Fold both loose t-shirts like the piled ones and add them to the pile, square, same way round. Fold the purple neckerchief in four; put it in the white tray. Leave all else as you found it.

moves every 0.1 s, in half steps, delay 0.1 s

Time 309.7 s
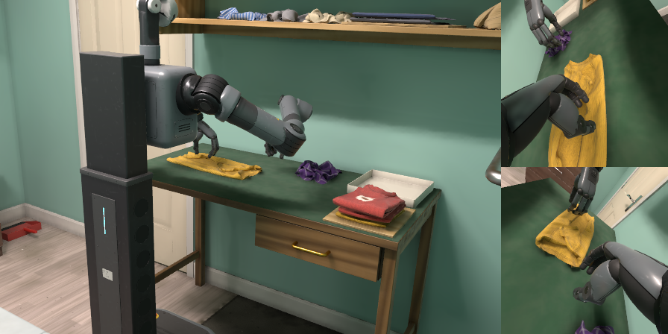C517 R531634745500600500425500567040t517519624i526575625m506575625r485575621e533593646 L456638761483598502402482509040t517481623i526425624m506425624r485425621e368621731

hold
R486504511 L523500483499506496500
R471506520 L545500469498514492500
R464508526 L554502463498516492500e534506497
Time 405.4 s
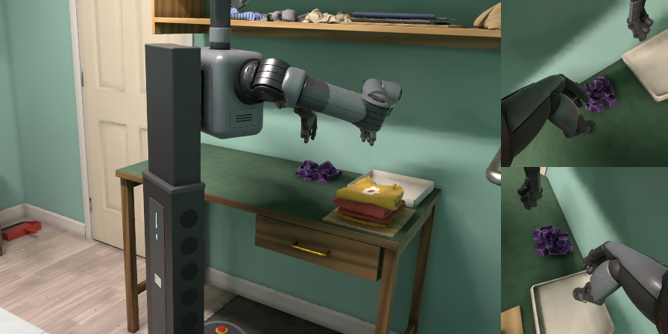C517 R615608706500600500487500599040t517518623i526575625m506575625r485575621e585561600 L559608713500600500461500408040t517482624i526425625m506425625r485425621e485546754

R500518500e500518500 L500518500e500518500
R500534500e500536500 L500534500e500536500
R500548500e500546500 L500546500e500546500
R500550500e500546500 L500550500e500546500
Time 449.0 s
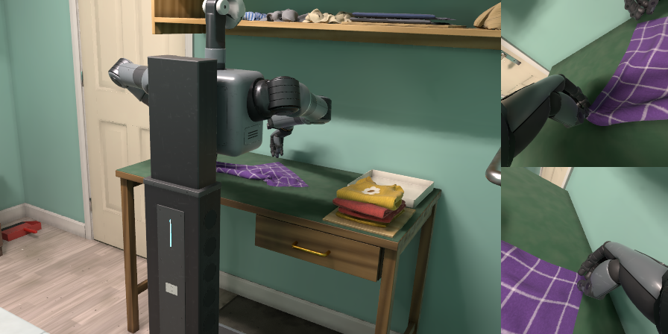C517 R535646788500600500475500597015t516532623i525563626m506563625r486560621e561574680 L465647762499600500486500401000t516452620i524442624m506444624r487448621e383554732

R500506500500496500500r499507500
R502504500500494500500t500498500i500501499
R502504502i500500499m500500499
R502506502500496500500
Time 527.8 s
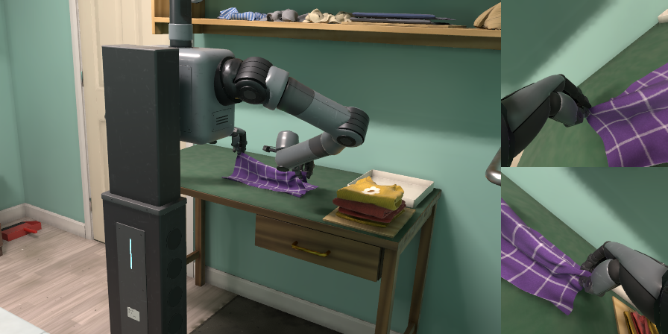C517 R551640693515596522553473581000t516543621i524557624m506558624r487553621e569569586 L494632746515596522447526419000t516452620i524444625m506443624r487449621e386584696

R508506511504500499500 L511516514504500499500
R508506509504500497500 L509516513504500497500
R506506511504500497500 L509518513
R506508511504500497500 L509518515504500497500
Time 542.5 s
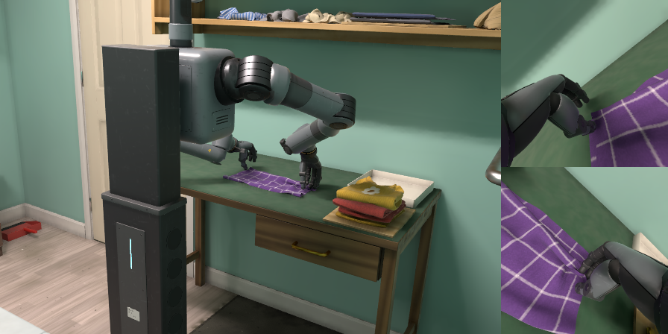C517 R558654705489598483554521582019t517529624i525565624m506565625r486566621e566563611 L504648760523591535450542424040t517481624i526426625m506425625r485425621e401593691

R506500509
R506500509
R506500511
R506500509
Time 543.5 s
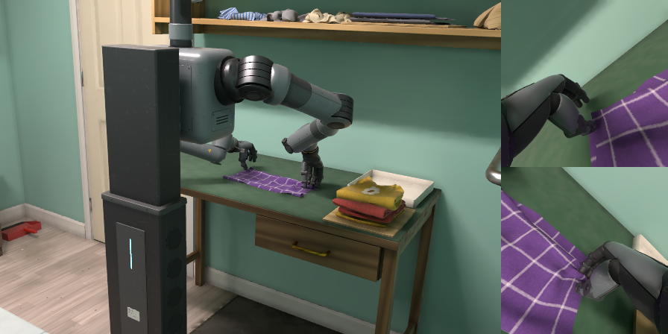C517 R560654708489598483554521582019t517529624i525565625m506565625r486566621e564563614 L504648760523591535450542424040t517481624i526426625m506425625r485425621e401593691

R502500510i500501500
R502500512
R502500512
R502500512
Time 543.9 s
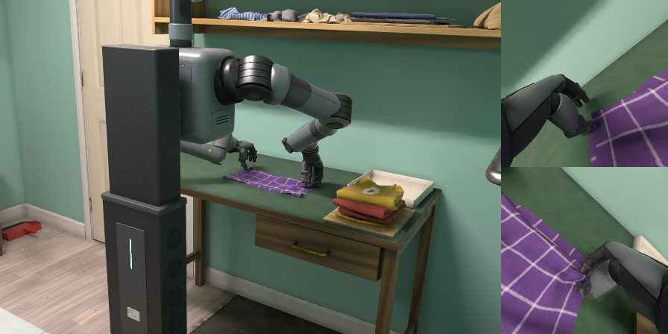C517 R560654710489598483554521582019t517528624i525564625m506565625r486566621e564563615 L504648760523591535450542424040t517481624i526426625m506425625r485425621e401593691

R502500512
R502500512
R502500512
R504500511i500502500
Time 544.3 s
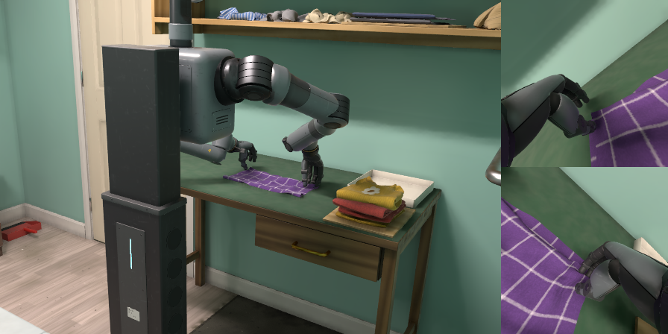C517 R561654712489598483554521582019t517528624i525564625m506565625r486566621e562564617 L504648760523591535450542424040t517481624i526426625m506425625r485425621e401593691

R504500511
R502500512
R502500510
hold
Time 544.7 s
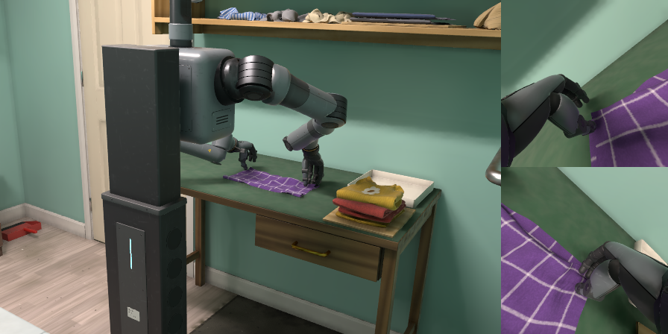C517 R561654715489598483554521582020t517528624i525565624m506565625r486566621e561564619 L504648760523591535450542424040t517481624i526426625m506425625r485425621e401593691

R500500502
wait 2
L505502503
L507504507
Ri500500501 L510504508
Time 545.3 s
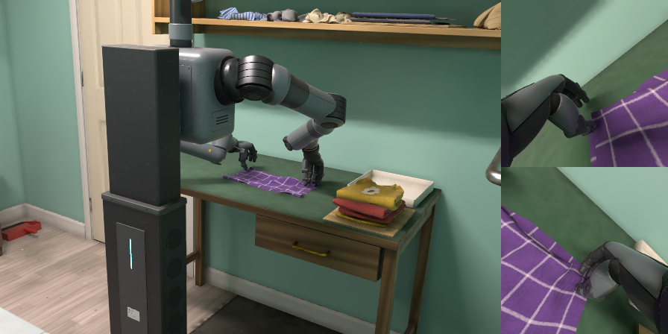C517 R562654715489598483554520582020t517528624i525566624m506565625r486566621e561564620 L504648761523591535450542424040t517481624i526426625m506425625r485425621e401593691

L508504509
L507504507
L507506507
L505510505
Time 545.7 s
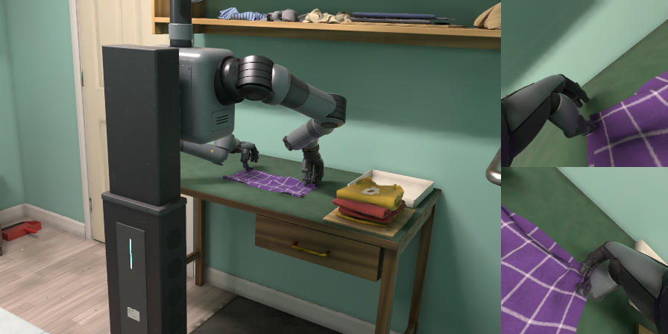C517 R562653715489598483554520582020t517528624i525565625m506565625r486566621e561564620 L506649762523591535450542424040t517481624i526426625m506425625r485425621e404593691

L502514502
Ri500501500 L500510500
hold
hold
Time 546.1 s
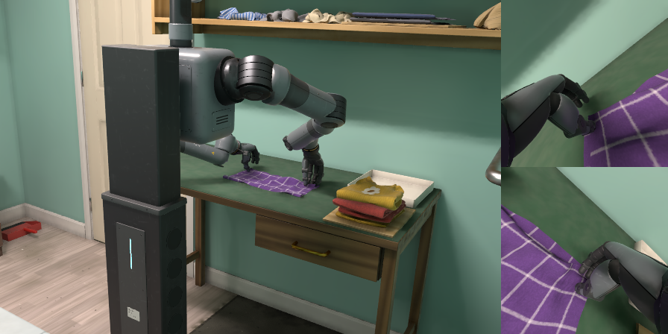C517 R562653715489598483554520582020t517528624i525565625m506565625r486566621e561564620 L507651763523591535450542424039t516481623i526426625m506425625r485425621e406593691

hold
Ri500500499 L496504503
L493504505t500502501
L491504508
L490504510t500502500e495496505
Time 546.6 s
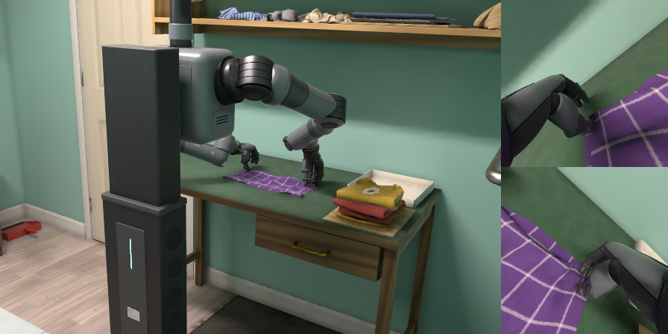C517 R562654715489598483554520582020t517528624i525565624m506565625r486566621e561564620 L506651763523591535450542424039t517480624i526426625m506425625r485425621e406593691

L490506510t499503500e495496505
Ri500500501 L490506510e496496503
L488504511
L488504511t498504500
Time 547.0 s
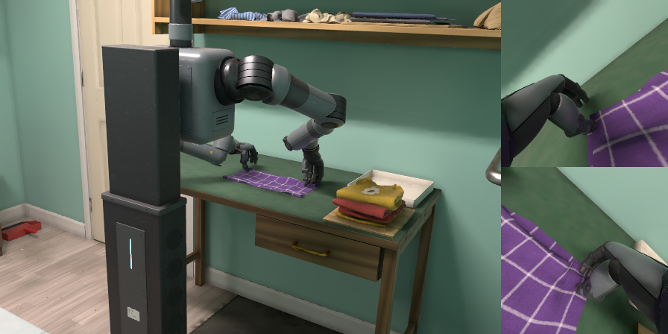C517 R562653715489598483554520582020t517528624i525565625m506565625r486566621e561564620 L505651765523591535450542424039t518480624i526426625m506425625r485425621e405592692

L491504508t497504500
hold
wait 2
Ri500500499 Lt498504500
R500492500 L498496502
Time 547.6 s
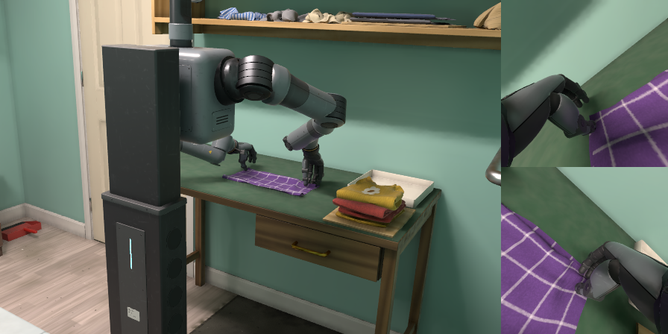C517 R562654715489598483554520582020t517528624i525565625m506565625r486566621e561564620 L504651766523591535450542424039t517481623i526426625m506425625r485425621e404592692

R500476500 L498480500
R498460498e515474495 L497464496
R495454493i500500501 L494456491t501499500
R493454483502498500500t500497500i500503501m500503500r500503500 L492456479498498500500t501498500i500499500
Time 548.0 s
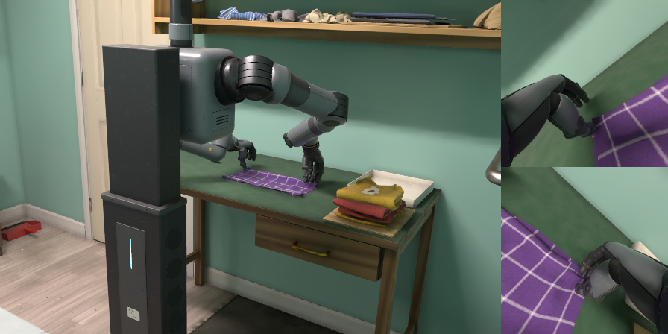C517 R561649715489598483554520582020t517528624i525565624m506565625r486566621e562561619 L504647766523591535450542424043t515484623i526426625m506425625r485425621e402591693

R486456472506492499500 L487456466495496503500
R482454461509488496500t500495500i500505500m500505500r500505500 L484456452491496506500m500499500e462478512
R476454454509486496500 L480456443489498506500e459476510
R476454450509486496500t500496500i500504500m500504500r500504500 L478454439489498506500i500499500r500499500e460480506
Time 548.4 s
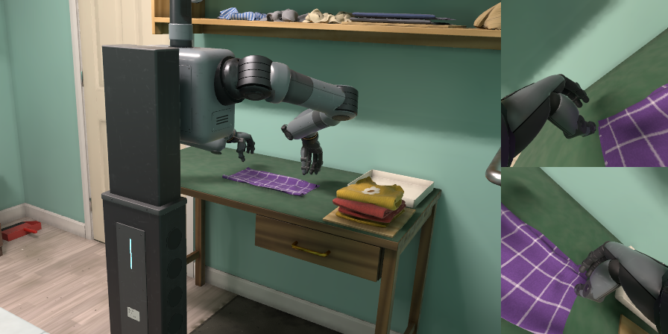C517 R559639710491599486550516585026t517525624i525568625m506568625r485569621e568556611 L501638759521593532451538422042t516483624i526425625m506425625r485425621e395587695

R474454450509486496500t500496500i500504500m500504500r500503500 L475456438491496506500e466484503
R474454450509486496500t500496500i500504500m500504500r500503500 L475456438491496508500
R476454452509488496500t500495500i500504500m500504500r500504500 L478456439489498508500
R476454450509488496500i500503500m500504500r500504500 L478456439489498506500t501501500m500499500r500499500
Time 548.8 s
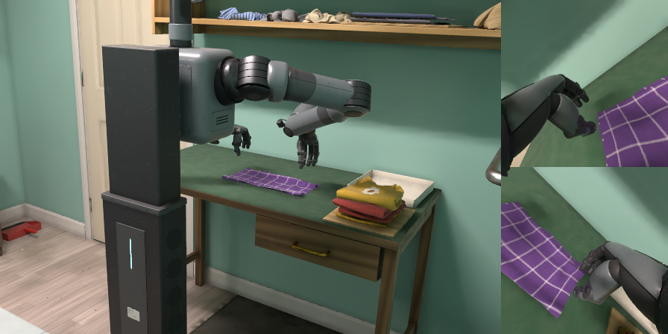C517 R554629699496600493541508591036t517521624i526573625m506573625r485573621e573551598 L496628746516595526451530418042t516483624i526424625m506424625r485424621e387584696

R476454450509486496500t500495500i500504500m500505500r500505500 L478454439489496506500
R476454450509486496500i500504500 L478454439489496506500i500499500
R476454450509486496500t500495500i500505500m500505500r500505500e503462444 L478456439489496506500e489488504
R476454450509486496500m500503500 L478456439491496506500r500499500e491488506
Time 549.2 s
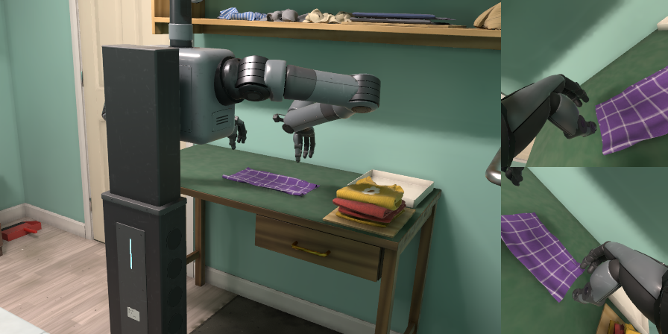C517 R549619689500600501532499595046t517515624i526578625m506579625r485579621e575545584 L491619732511598518452522415044t517483624i526424625m506423625r485423621e383582696

R474454452509488496500t500495500i500505500m500505500r500505500 L478454441491496506500e495490503
R480466463507490496500t500496500 L483464455491498506500
R490484482 L491484477
hold
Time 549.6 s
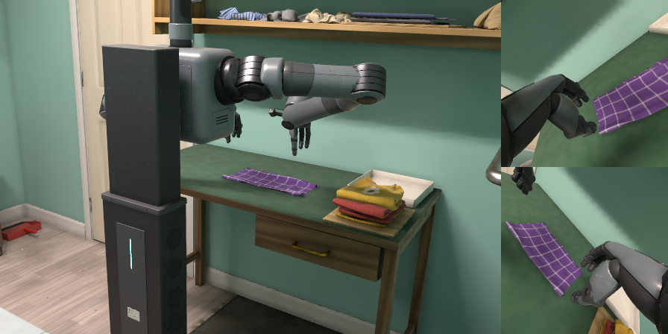C517 R544610679502600508523491597057t517510624i527583625m506584625r484584621e575537573 L486610720507599512453514413044t517483623i526423625m506423625r485422621e381580696

hold
L501500504
hold
hold
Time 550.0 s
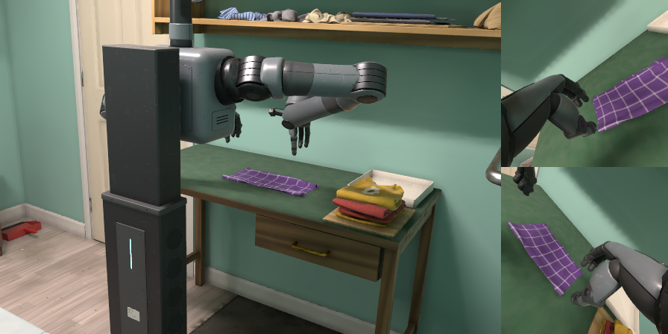C517 R544610679502600508523491597058t517509624i527584625m506585625r484584621e575537572 L486610720506599511453513413044t517483623i526423625m506423625r485422621e381580696

R500500498 L500498498
R500500498 L500498500
hold
hold
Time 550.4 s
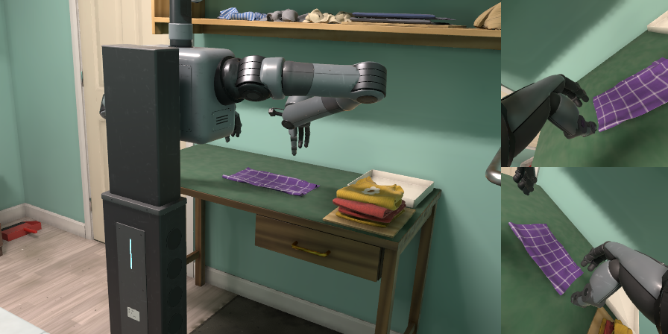C517 R543609679502600508523491597058t517509624i527584625m506585625r484584621e575537572 L486609719506599512453513413044t517483623i526423625m506423625r485422621e381579696

hold
Re500506498
Re498526492
Re496540489
Re495542487
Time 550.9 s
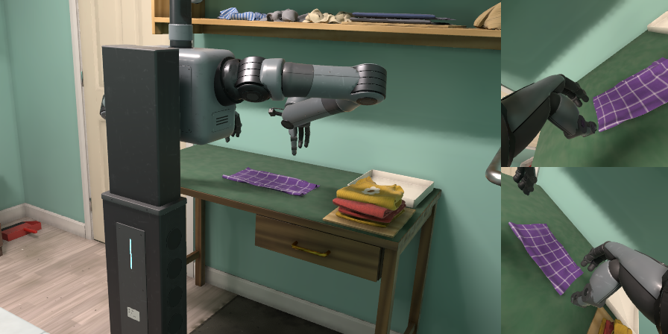C517 R543609679502600508523491597058t517509624i527584625m506585625r484584621e574539571 L486609719506599512453513413044t517483623i526423625m506423625r485422621e381580696

R502500500e493546487
Re491554485
Re489552486
Re485560487
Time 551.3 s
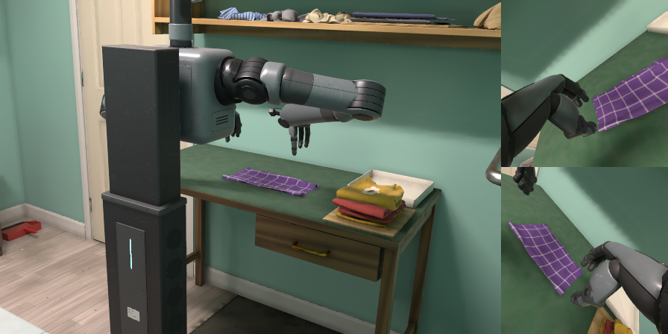C517 R543609679502600508523491597059t517509624i527584625m506585625r484584621e573549568 L486609719506599512453513413044t517483623i526423625m506423625r485422621e381580696

Re481566487
Re482554491
hold
R500500500
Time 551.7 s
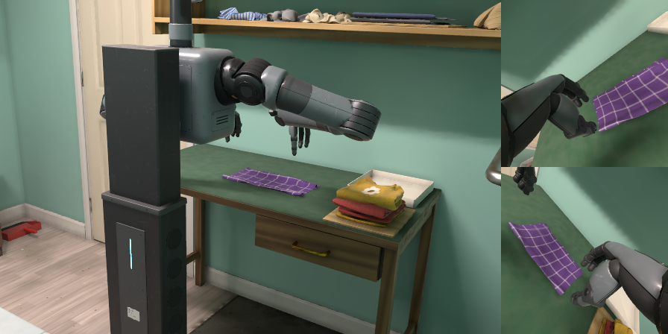C517 R543609679502600508523491597059t517509624i527584625m506585625r484584621e570561566 L486609719506599512453513413044t517483623i526423625m506423625r485422621e381580696

hold
hold
hold
B500500496
B500500488
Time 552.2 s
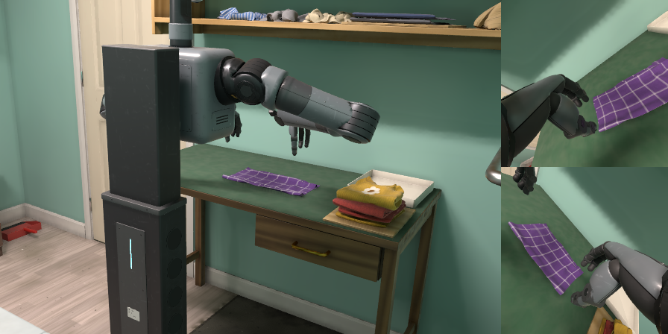C517 R543609679502600508523491597059t517509624i527584625m506585625r484584621e569562566 L486609719506599512453513413044t517483623i526423625m506423625r485422621e381579696

B500500479
R502500498 B500500471
B500500464
R502500498 L502500498 B500500457
